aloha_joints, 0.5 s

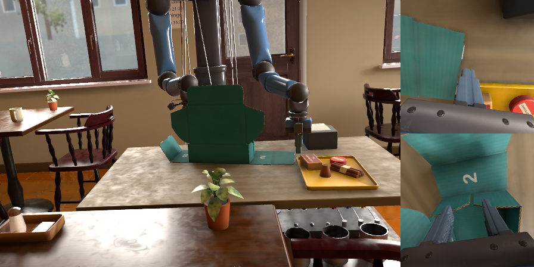R joints -24 3 97 -2 -97 -55, 435 -68 84, 7 -1 -100, -98 20 -7, 52. L joints 17 16 72 0 -87 -29, 507 350 34, 0 0 -100, 20 98 0, 0. Torso joints 743. Base. Camera 1863 86 484, -96 -8 -26, -6 100 -7
[0.303, 0.274, 1.251, 0.000, -1.523, -0.507, 0.00, -0.413, 0.050, 1.697, -0.036, -1.692, -0.960, 0.55, 0.743, 0.000, 0.000, 0.000]

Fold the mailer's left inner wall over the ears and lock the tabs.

[0.293, 0.289, 1.154, -0.001, -1.446, -0.497, 0.00, -0.418, 0.042, 1.664, -0.048, -1.640, -0.951, 0.55, 0.742, 0.000, 0.000, 0.000]
